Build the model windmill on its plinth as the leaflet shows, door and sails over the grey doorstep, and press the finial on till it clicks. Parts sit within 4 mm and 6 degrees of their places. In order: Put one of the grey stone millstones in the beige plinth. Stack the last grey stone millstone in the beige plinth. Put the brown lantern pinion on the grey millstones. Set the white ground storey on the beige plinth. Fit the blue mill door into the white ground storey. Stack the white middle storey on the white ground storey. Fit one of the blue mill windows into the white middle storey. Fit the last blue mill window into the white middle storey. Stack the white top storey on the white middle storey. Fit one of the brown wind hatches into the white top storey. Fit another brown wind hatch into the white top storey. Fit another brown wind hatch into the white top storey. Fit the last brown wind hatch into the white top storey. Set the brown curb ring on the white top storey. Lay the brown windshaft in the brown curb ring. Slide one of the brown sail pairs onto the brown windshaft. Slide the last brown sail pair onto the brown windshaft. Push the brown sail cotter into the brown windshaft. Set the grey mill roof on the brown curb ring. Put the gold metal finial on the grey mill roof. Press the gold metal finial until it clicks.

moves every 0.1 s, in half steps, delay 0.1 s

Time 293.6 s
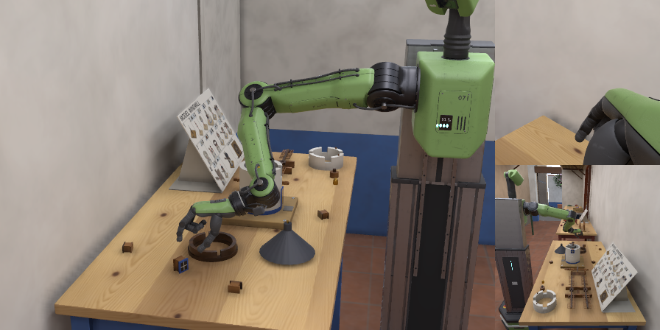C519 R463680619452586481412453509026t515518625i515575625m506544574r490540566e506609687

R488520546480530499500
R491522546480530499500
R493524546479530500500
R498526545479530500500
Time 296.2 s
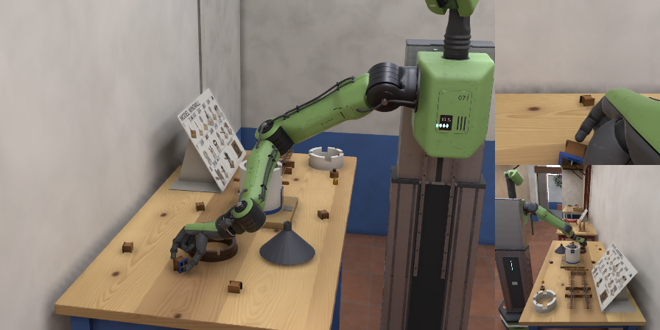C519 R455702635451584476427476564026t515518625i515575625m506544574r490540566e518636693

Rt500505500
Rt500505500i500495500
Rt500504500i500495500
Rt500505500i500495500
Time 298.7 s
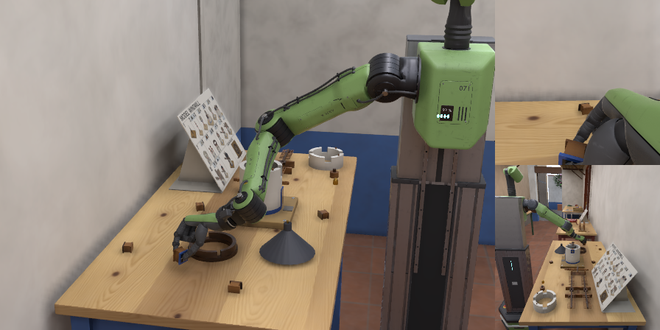C519 R455696635451584476427476564010t515529624i516565625m506545563r490542556e518630693

R500494500
R500482500e500484500
R500470500e501468499
R500462500e500462500
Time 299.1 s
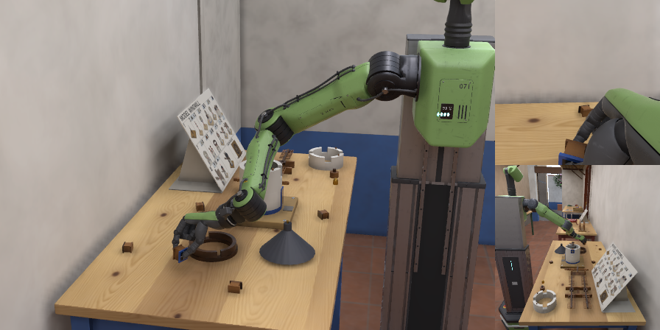C519 R455693635451584476427476564010t515529624i516565625m506545563r490542556e518628693

R501468501e500468500
hold
Rt502511497m500500499r500501500
hold
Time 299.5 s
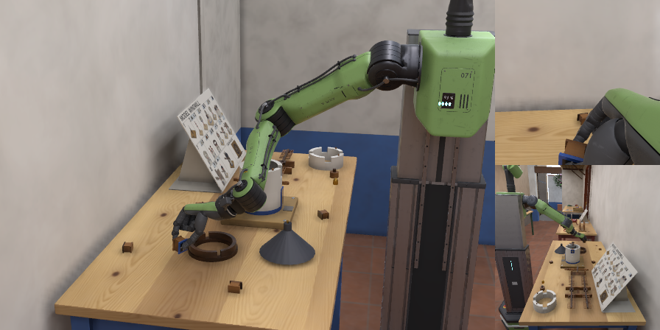C519 R455688635451584476427476564010t515529624i516565625m506545563r490542556e518622693

hold
hold
R514488482501494499500
R526476463504488499500
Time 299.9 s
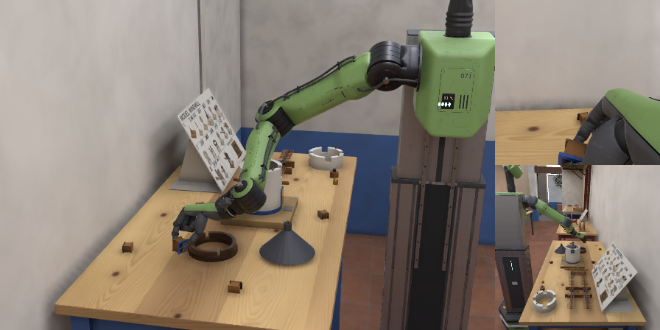C519 R456688635451584476427476564010t516529624i516565625m506545563r490543556e518622693

R541466444507482496500
R553458433509478495500
R562452428509474495500
R565450428509472495500
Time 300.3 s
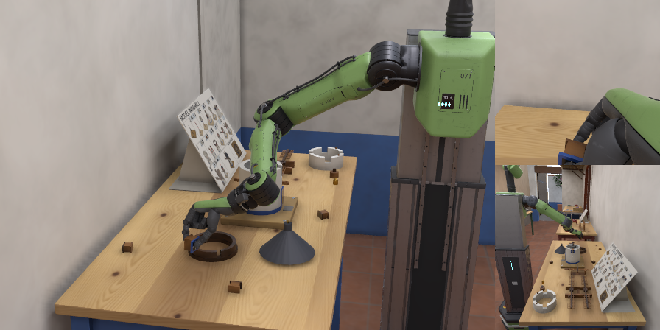C519 R466680623457587474418474551010t516529624i516565625m506545563r490543556e517622691

R569450430507470496500
R571450433506470495500
R571450436504470496500
R573448437504470496500
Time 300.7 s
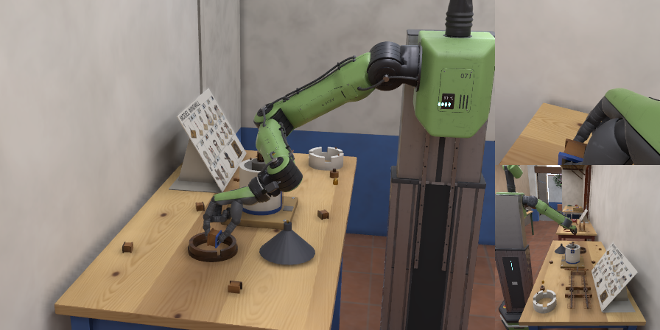C519 R481669608466589471408475531010t516529624i516565625m506545563r490543556e517623688

R575448440504468496500
R576446444503468497500
R578446446500468497500
R576444447499468499500
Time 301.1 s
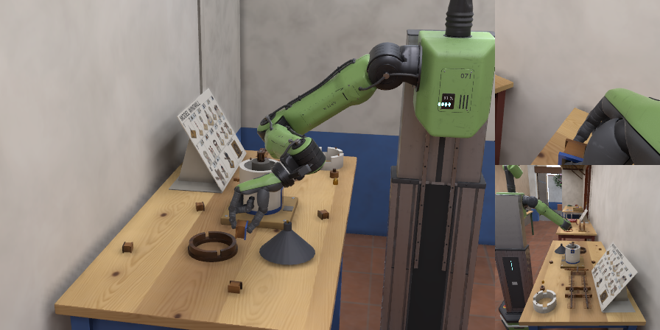C519 R498658596475591467403476508010t516529624i516565625m506545563r490543556e519629683

R570448453497470500500
R563454459496474498500
R550466469499480499500
R535476479499486499500
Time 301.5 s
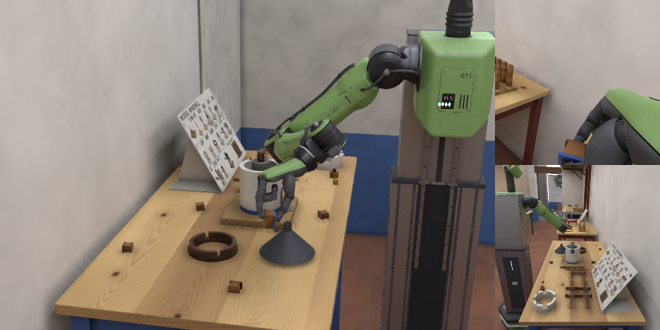C519 R513647587483590461403477488010t516529624i516565625m506545563r490543556e524636676

R518488490
hold
hold
hold
B495500496
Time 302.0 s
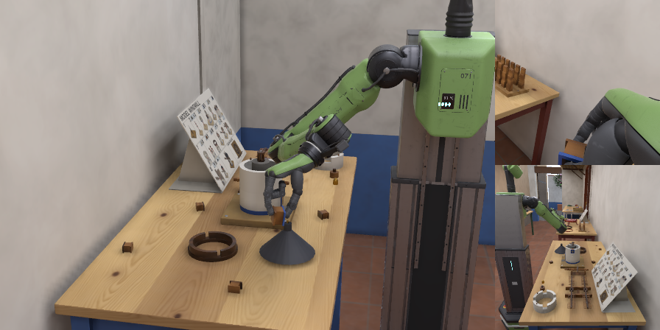C519 R516645585485590460404477484010t516529624i516565625m506545563r490543556e527639672

B485500490
B474500483
B464501477
B455501470
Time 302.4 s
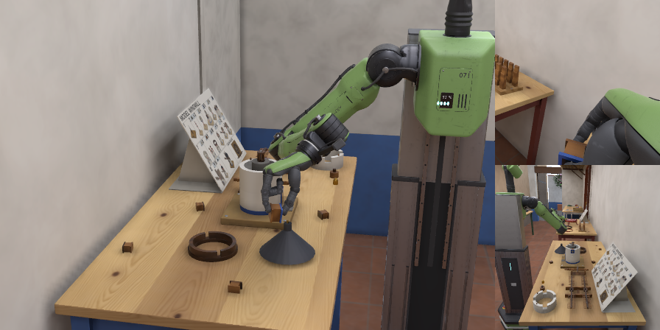C519 R514645593484590461404477487010t516529624i516565625m506545563r490543556e528639681

R501498504 B447502466
B441502461
B436502458
B433503456
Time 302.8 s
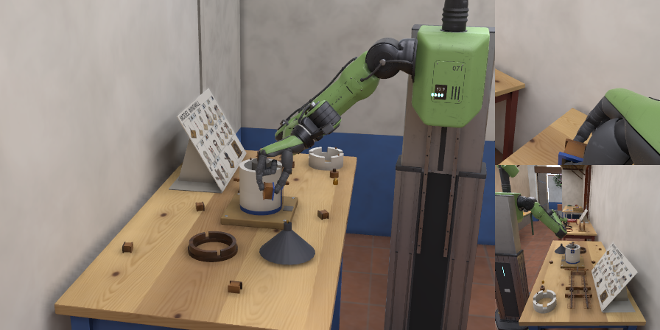C519 R512645627480590462403477497010t516529624i516565625m506545563r490543556e534639713

B432503454
B432503455
B435502458
B440502460
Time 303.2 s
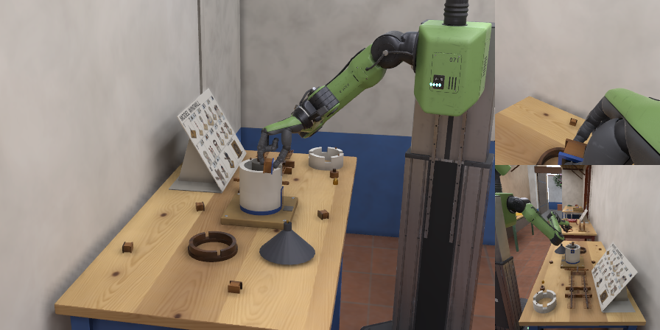C519 R514645673475590465403477510010t516529624i516565625m506545563r490543556e547639755

B445502463
B452502468
B461501474
B471501481
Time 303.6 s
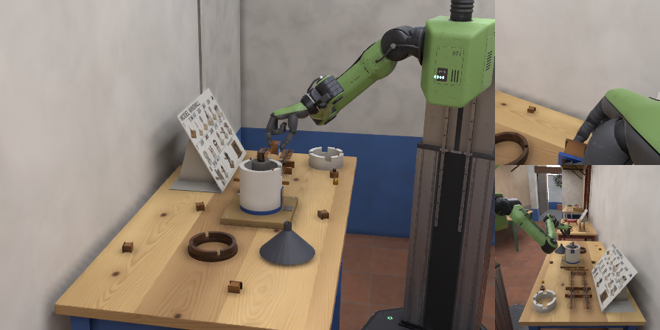C519 R520645710471590468405477521010t516529624i516565625m506545563r490543556e562639787

B481501488
B492500495
R498502495
hold
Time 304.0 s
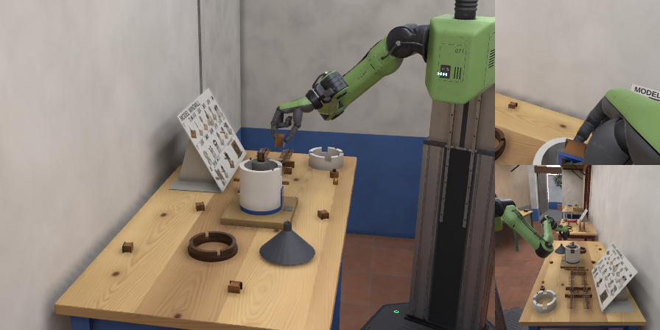C519 R524645723470590469406477525010t516529624i516565625m506545563r490543556e569639798

hold
hold
hold
hold
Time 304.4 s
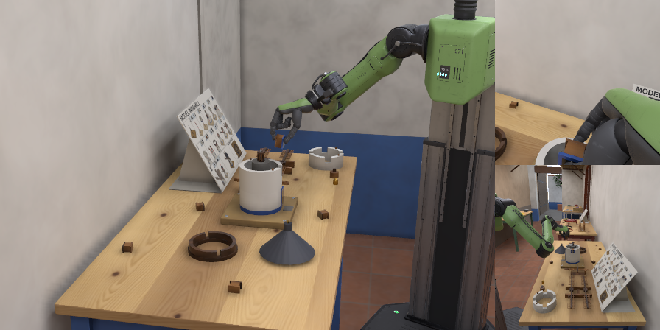C519 R524645722470590469406477525010t516529624i516565625m506545563r490543556e569640798

hold
R498518499499498497500
R497536501
R497550503497496497500
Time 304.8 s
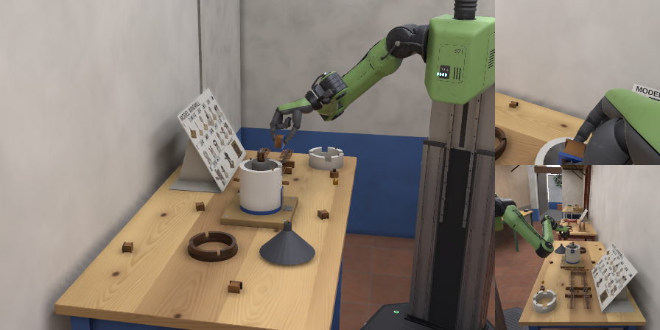C519 R523646722470590469406478525010t516529624i516565625m506545563r490543556e569640799

R498558504498494495500
R501550503498496495500
R502534501497498497500
R502516501
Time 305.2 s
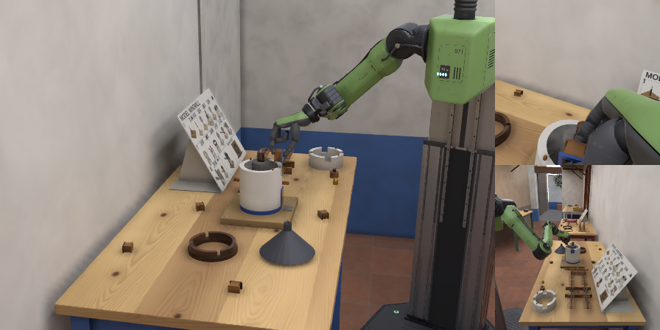C519 R523657723475591467404481522010t516529624i516565625m506545563r490543556e573640804

hold
R500500500500500500500
hold
hold
R499500497504498500500
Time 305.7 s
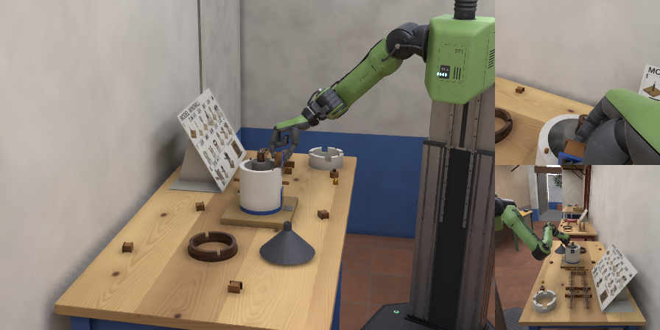C519 R523660723476591466404482522010t516529624i516565625m506545563r490543556e574640805

R500502496507498499500
R501504494508498497500
R501504494508498497500
hold
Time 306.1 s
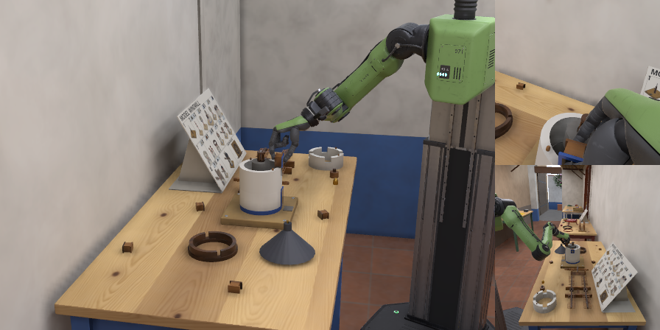C519 R523660722477593470403483519010t516529624i516565625m506545563r490543556e574642802

R500500500
R499502502
R499506502
R500506500497500501500
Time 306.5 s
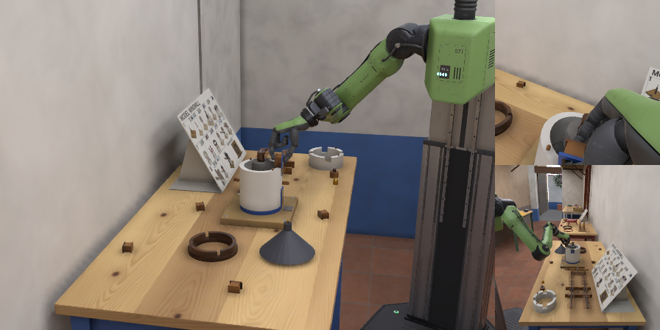C519 R523661722478593471403483519010t516529624i516565625m506545563r490543556e575643801

hold
R501500498
R500500496500500500500
hold
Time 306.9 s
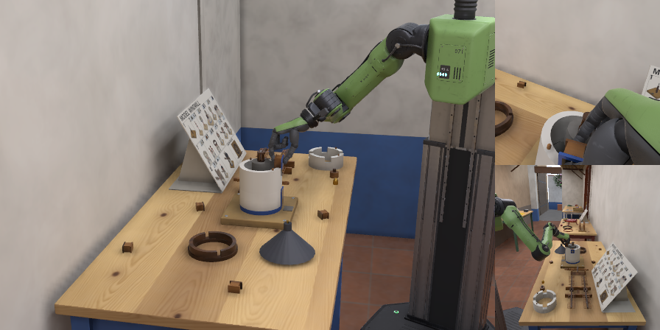C519 R523661722478593470403483519010t516529624i516565625m506545563r490543556e575643802

R501502498
R502504501498500499500
R501506503497500501500
R500506504497500501500
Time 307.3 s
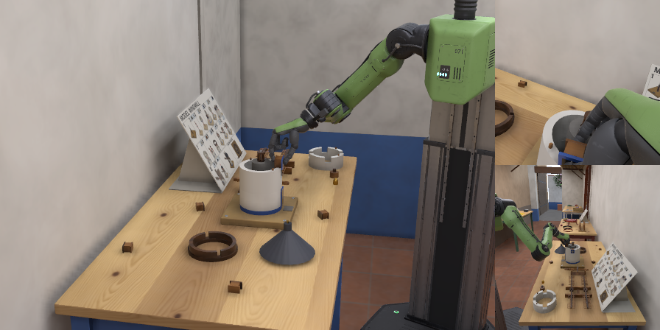C519 R523662722478593469403483519010t516529624i516565625m506545563r490543556e575643802

R501504507497500501500
R501504507497500501500
R502504505497500501500
R501504503
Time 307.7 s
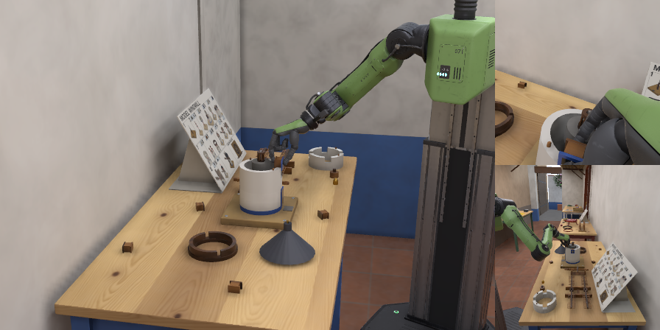C519 R523663723477592467403483519010t516529624i516565625m506545563r490543556e575641805

hold
hold
hold
R502504501
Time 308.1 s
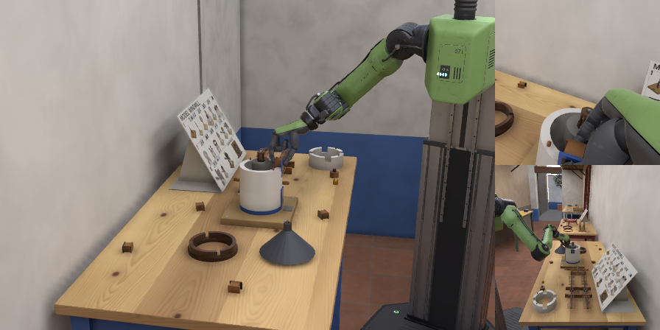C519 R523663723477592467403483519010t516529624i516565625m506545563r490543556e575641805

R502516501e499514502
R500530500e499530502
R500534500e498536499
R501522498e500524500
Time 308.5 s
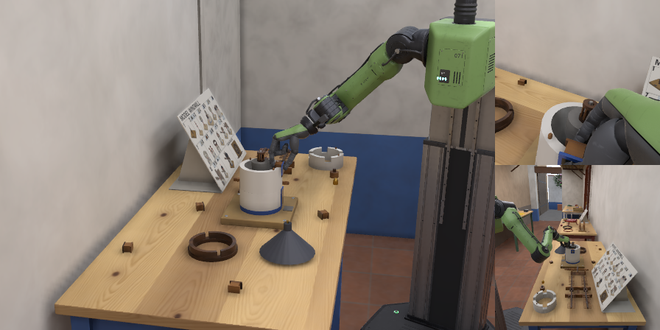C519 R523668724477592467403483519010t516529624i516564625m506545563r490543556e575644806

R498512499
hold
hold
hold
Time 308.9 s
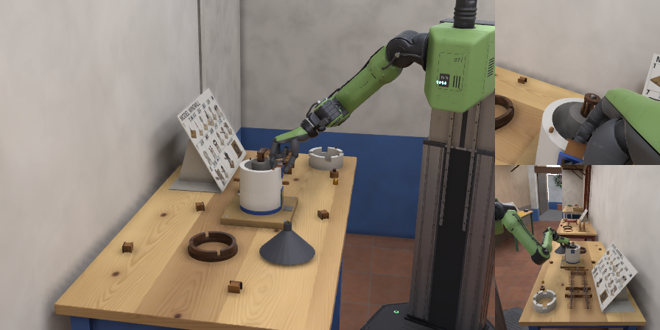C519 R523669724477592467403483519011t516528624i516564625m506545563r490543556e575647806

Rt501509498i500492498
Rt500504499i500497499
Rt500499500i500501500
Rt500498500i501502500
Rt500498500i500503500
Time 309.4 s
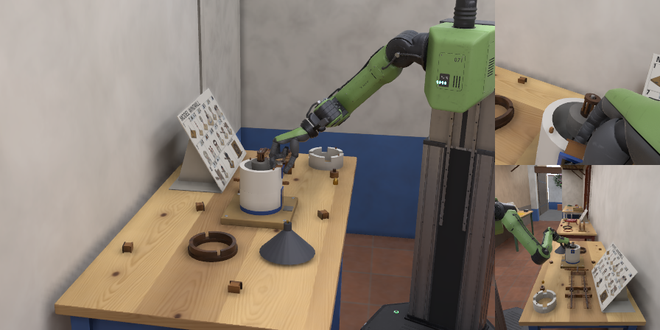C519 R523669724477592467403483519012t516527624i516564625m506545563r490543556e575647806

Ri500503500
hold
Ri500504500
hold
Ri500505501
R499502497i499506501
R499498497i499507501
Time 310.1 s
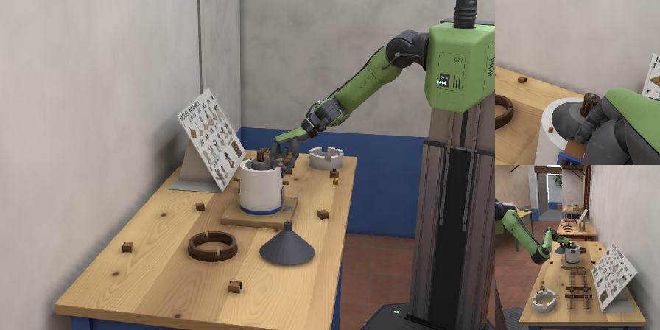C519 R523670724477592467403483519014t516525624i517564625m506545563r490543556e575647806

R500494500499500502500
R505484504i500507501
R508476508501502503500
R508474508503502503500i500505500
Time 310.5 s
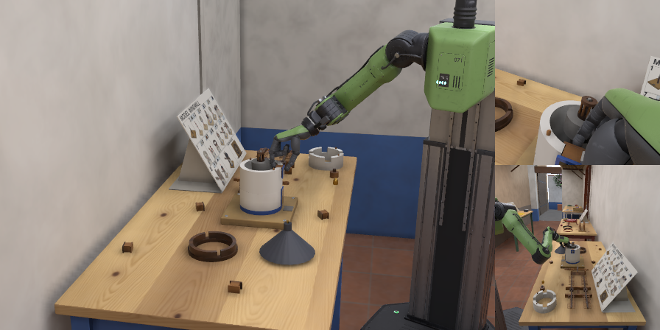C519 R524667725476591467404482520016t516525624i516568625m506545563r490543556e574645807

R508474506500502504500i500499500m500499504r500499503
R507482503t499500500i499498500m500498507r500498506
Rm500499509r500497507
Rr500499506
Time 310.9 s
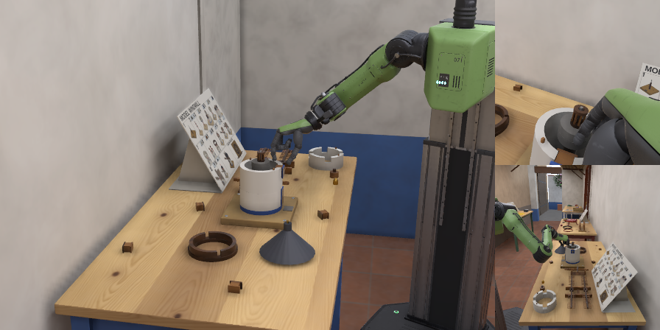C519 R525663726473591468404479521016t516525624i516569626m506543568r490541560e572643808

Rm500501504r500500504
R500500500m500500502r500500503
R500494500m500500502
R500480500e498482499
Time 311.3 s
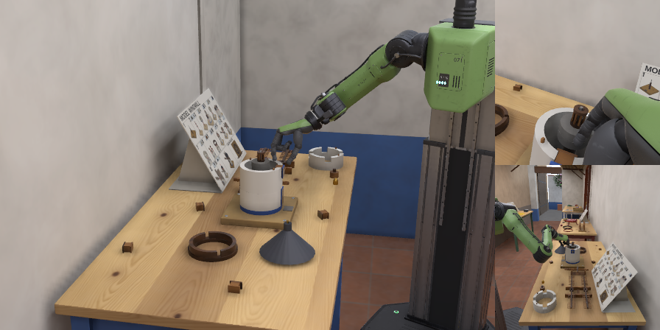C519 R525663726473591468404479521016t515525624i515569626m506543573r490540565e572643808

R500464500e500464500
R500450500e498454499
R502444501e497454497
R500446500e496454498
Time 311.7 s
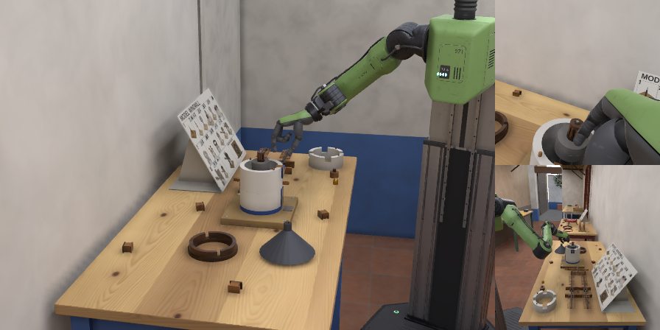C519 R525654726473591468405479521016t515525624i515569626m506543574r490540566e572637808

R499450502e498454499
R499454502e500454500
R500454500e500456500
R500456500e500456500
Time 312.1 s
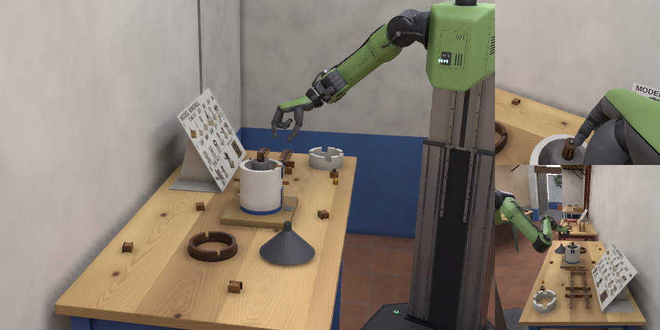C519 R525644726473591468405479521016t515525624i515569626m506543574r490540566e572626807

R499462502e501456503
R499476502e503466503
hold
hold
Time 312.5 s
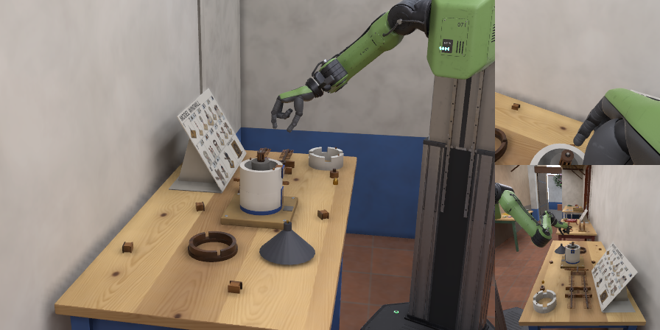C519 R525637726473591468404479521016t515525624i515569626m506543574r490540566e572617808

hold
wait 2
Rt500497501i500504501m500500503
Rt499487502i500513502m499501516
Rt499475501i503523501m498519539
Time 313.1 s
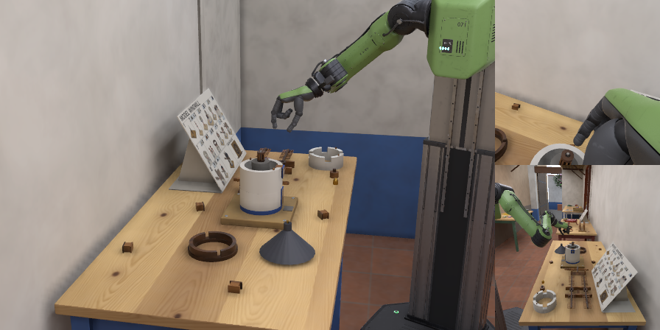C519 R525637726473591468404479521017t515525624i515570626m506543574r490540566e572617808

Rt500469498i506529498m497550546
Rt501475497i505522497m499560533
Ri506514497m502540512
Rm503521501
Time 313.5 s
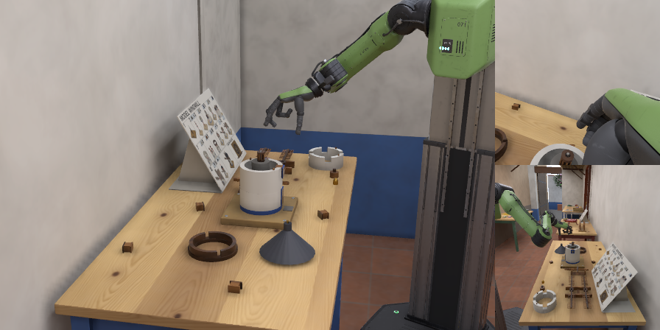C519 R525637726473591468404479521084t515494624i520600626m504586625r490540566e572617808

hold
hold
hold
B506500492
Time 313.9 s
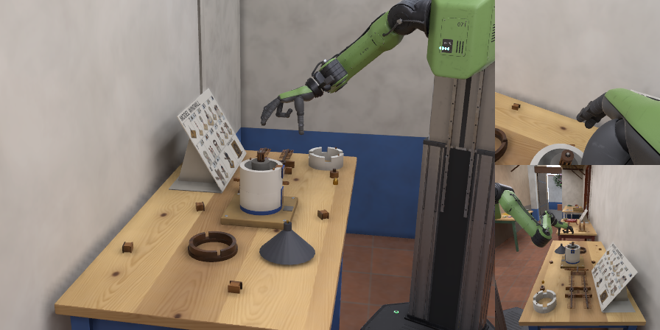C519 R525637726473591468404479521096t515488623i524606624m507606626r490540566e572617808

B519500475
B531499459
R493504495 B535499454
B529499461
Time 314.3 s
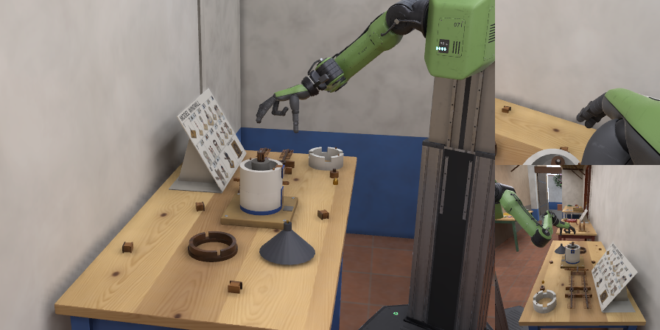C519 R520636730471591469406479527096t515488623i524606624m507606626r490540566e571617809

B517500478
R508496507500500500500
R509494505
hold
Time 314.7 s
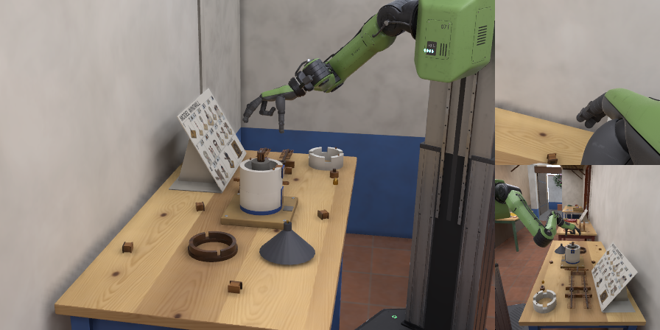C519 R512637734469591472408480534096t515488623i524606624m507606626r490540566e570617809

hold
hold
hold
hold
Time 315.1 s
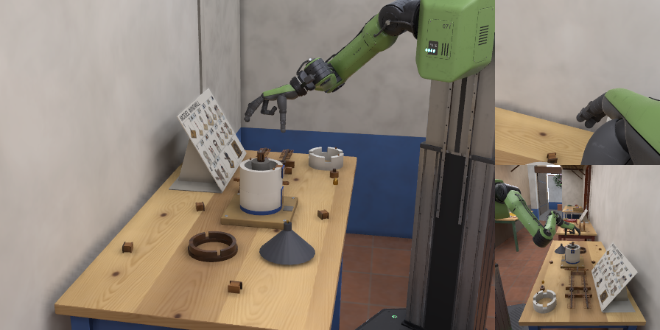C519 R512637734469591472408479534096t515488623i524606624m507606626r490540566e570617809

hold
hold
R511510513503504497500t500501500i500497501m500498500
R526520534508508494500t500509501i500486501m500490500
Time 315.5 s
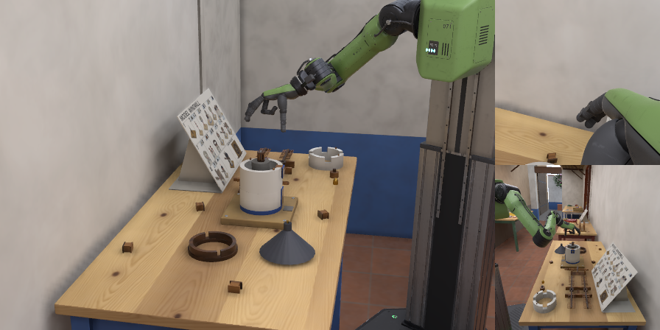C519 R512637734469591472408479534096t515488623i524606624m507606626r490540566e570617809

R543530554512514489500t500515501i500485501m500488500
R554538567514518487500t499515501i500488500m500489500
R558544573516520486500t499512500i500489500m500489500
R558546575517520484500t500513500i500488500m500488500
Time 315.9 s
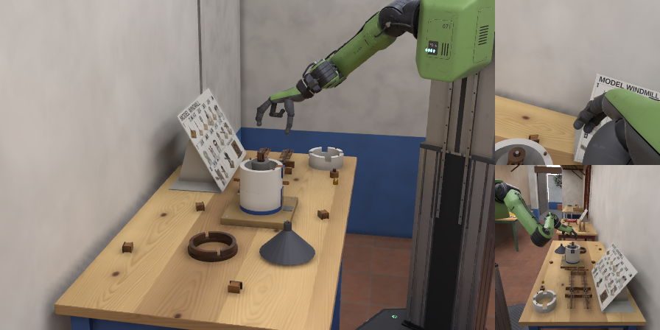C519 R520643745473595482411483541076t515502624i524591625m507595626r490540566e573613816

R558548573517520484500t500513500i500489500m500488500
R560548575517520484500t500512500i500488500m500488500
R560548575517520484500t500510500i500495500m500488500
R560548575517520484500t500502500i500495500m500494500
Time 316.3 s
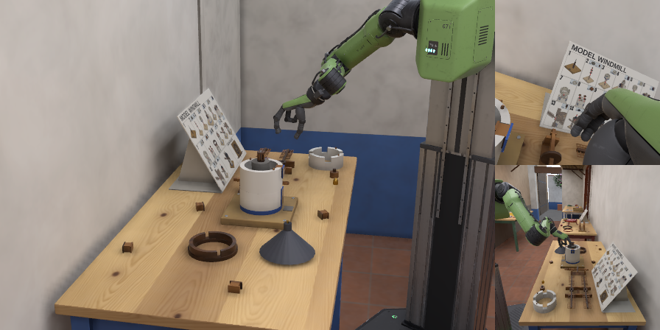C519 R533653762482598497416486552047t515516625i524577626m507580626r490540566e578609823

R560546575517520484500t500502500i500497500m500494500
R557546577516520486500m500498500
R557544577516520486500t501510498i499495499m500494498r500500498
R559544577516520486500t500502500i500498500m500498500r500500501
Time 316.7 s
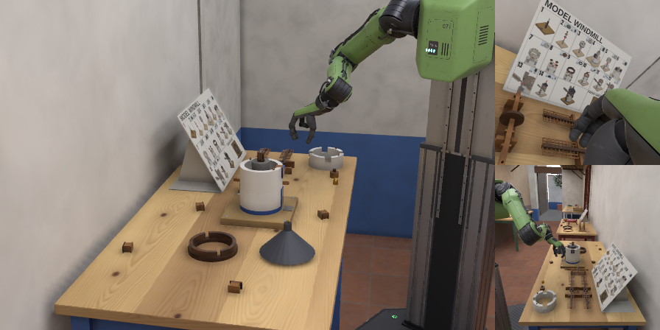C519 R545664780493599511423487562036t515521625i524571626m507572626r490540566e585606830

R561542578516520486500i500501500m499500500r500500501
R561542578516520488500m500502501r500500501
R561540578516520488500t500499500i500501500
R559540577518520488500
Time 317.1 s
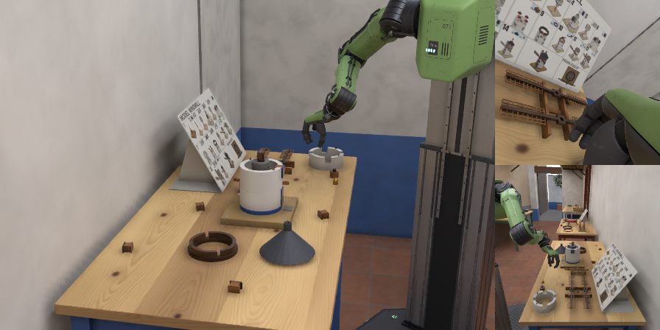C519 R558673797504597523432486572032t515523624i524571625m506570625r490540566e594603834

R559540579518520488500
R559540577515520490500
R556538572515518492500
R548532564513516491500
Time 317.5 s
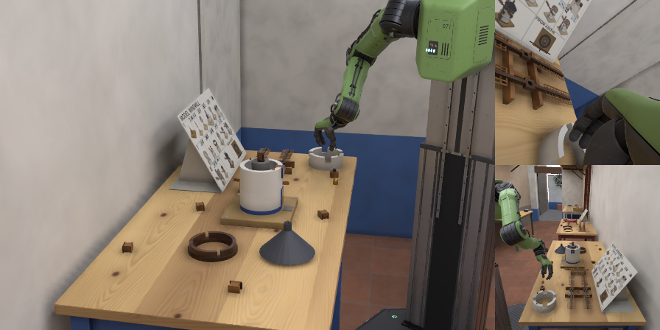C519 R571681815516593534442482579032t515523624i524571625m506571625r490540566e603602837

R536524548510512493500
R524516532507508496500
R512508516
hold
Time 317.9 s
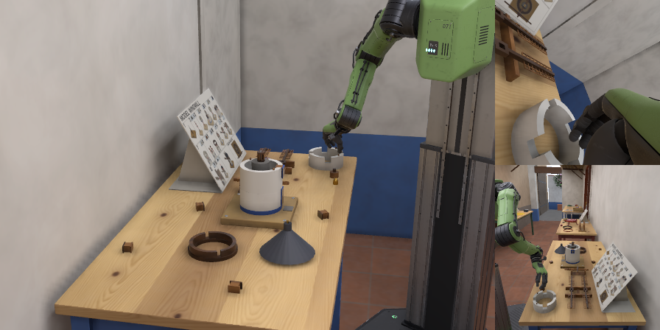C519 R580687827524589539448478583032t515523624i524571625m506571625r490540566e609603837

R500500500
hold
R500502500
R500508500501502498500
R498518499499502498500
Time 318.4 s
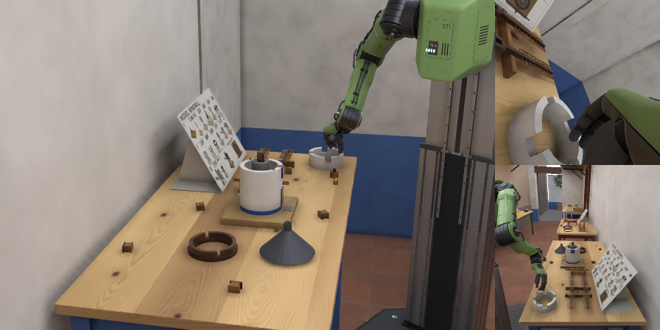C519 R580688827524589539449478583032t515523624i524571625m506571625r490540566e609603837

R498528499497502497500
R498534501497504497500
R498534501496504499500
R500530500496504499500
